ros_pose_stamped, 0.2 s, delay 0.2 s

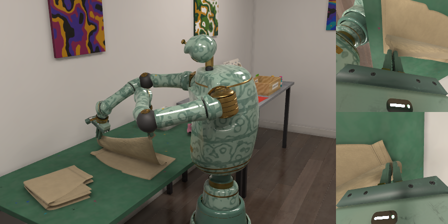R 626 -373 103, 23 -35 -91, 62 -66 42, 7. L 342 -98 195, -14 -15 -98, 71 -70 1, 4. Base. Camera 443 1526 764, -11 -96 -27, -99 13 -3
right_pose: {position: {x: 0.6262, y: -0.3730, z: 0.1035}, orientation: {x: 0.910, y: 0.353, z: 0.046, w: 0.212}}
right_gripper: {position: 0.0072}
left_pose: {position: {x: 0.3422, y: -0.0982, z: 0.1949}, orientation: {x: 0.918, y: 0.383, z: -0.096, w: 0.043}}
left_gripper: {position: 0.0043}
base: {forward: 0.0000, left: 0.0000, turn_left: 0.000}

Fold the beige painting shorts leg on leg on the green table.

right_pose: {position: {x: 0.6185, y: -0.3805, z: 0.1164}, orientation: {x: 0.907, y: 0.348, z: -0.013, w: 0.237}}
right_gripper: {position: 0.0079}
left_pose: {position: {x: 0.3333, y: -0.1099, z: 0.2155}, orientation: {x: 0.904, y: 0.388, z: -0.163, w: 0.073}}
left_gripper: {position: 0.0000}
